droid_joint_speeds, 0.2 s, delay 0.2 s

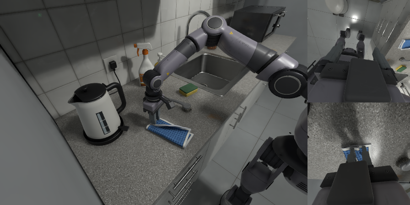R joints 7 112 -36 92 -66 62 -116, 307 -602 30, 1 1 -100, -97 -23 -1, 22. L joints 124 -3 -86 79 -57 98 -95, 335 -65 268, 0 0 -100, 0 -100 0, 94. Torso joints 391. Camera 614 -258 517, -51 -57 -64, -72 69 -5

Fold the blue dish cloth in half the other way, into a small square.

[0.28, 0.27, -0.47, 0.21, 0.15, -0.21, -0.10, 0.51, 0.00, 0.00, 0.00, -0.01, 0.00, 0.00, -0.01, 0.00, 0.000]
